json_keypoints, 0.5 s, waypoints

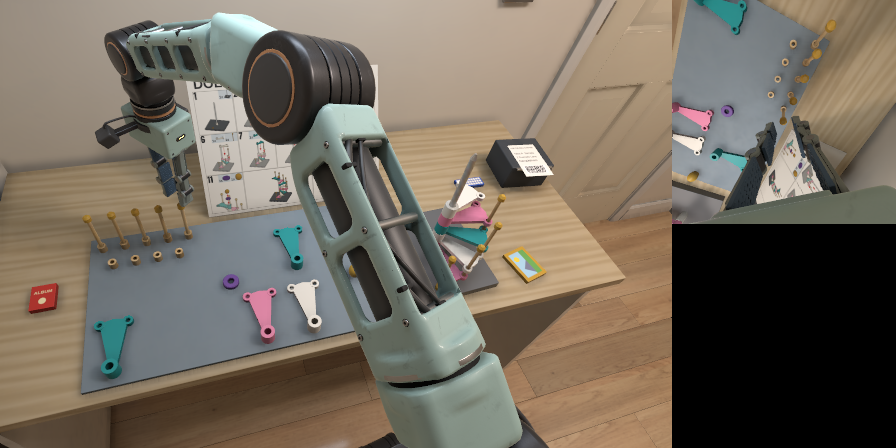R 673 97 152, 0 0 -100, 88 48 0, 30. Base. Camera 62 152 770, 52 -37 -77, -47 -88 10
{"arm": {"points": [673.0, 96.9, 272.1, 650.9, 85.0, 152.1, 694.6, 108.9, 152.1]}, "base": [0.0, 0.0, 0.000]}

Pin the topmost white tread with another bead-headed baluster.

{"arm": {"points": [671.8, 96.3, 238.4, 649.9, 84.6, 118.4, 693.6, 108.5, 118.5]}, "base": [-0.1, 0.0, 0.000]}
